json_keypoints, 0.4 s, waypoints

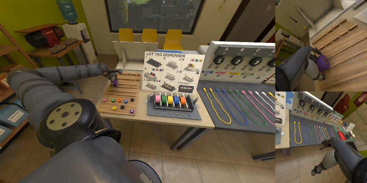R 532 -256 365, 0 0 -100, 100 0 0, 96, tips 15 -12 123, 21 106 124, 4 106 125, -13 107 122, -28 104 102. L 382 621 44, 0 0 -100, -72 -69 0, 45, tips 6 -6 124, 21 -91 126, 6 -41 64, -10 -38 59, -21 -38 54. Base. Head 46 45. Camera 106 58 543, 49 50 -71, 72 -70 0
{"right": {"points": [532.0, -256.1, 484.8, 473.9, -256.0, 364.9, 589.9, -256.1, 364.8], "thumb": [15.0, -12.0, 123.1], "index": [21.1, 105.6, 124.2], "middle": [3.9, 106.3, 125.3], "ring": [-12.5, 106.7, 121.6], "little": [-28.1, 104.4, 102.2]}, "left": {"points": [381.7, 620.7, 164.1, 358.8, 598.3, 44.1, 405.5, 643.0, 44.2], "thumb": [5.8, -5.9, 123.6], "index": [20.7, -90.5, 125.9], "middle": [5.9, -40.7, 63.6], "ring": [-9.8, -37.7, 59.2], "little": [-20.5, -38.3, 53.9]}, "base": [0.0, 0.0, 0.000], "head": [0.802, 0.794]}

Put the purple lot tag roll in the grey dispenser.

{"left": {"points": [381.7, 620.8, 164.2, 368.9, 608.0, 44.2, 395.4, 633.5, 44.2], "thumb": [8.8, -21.9, 123.6], "index": [21.7, -76.2, 126.0], "middle": [5.9, -40.7, 64.6], "ring": [-10.2, -38.0, 58.7], "little": [-20.0, -38.6, 53.9]}, "base": [0.1, 0.0, 0.000], "head": [0.799, 0.794]}
